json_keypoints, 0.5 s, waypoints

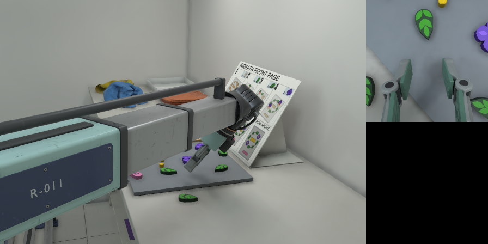R 578 557 58, -44 37 -82, 65 76 0, 39. Base. Camera 253 -359 476, 29 91 -30, 95 -30 2
{"arm": {"points": [630.5, 511.7, 155.9, 558.6, 534.4, 58.0, 596.8, 579.0, 57.9]}, "base": [0.0, 0.0, 0.000]}

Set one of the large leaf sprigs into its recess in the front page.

{"arm": {"points": [581.9, 550.3, 151.4, 510.1, 573.3, 53.6, 547.9, 617.3, 53.5]}}
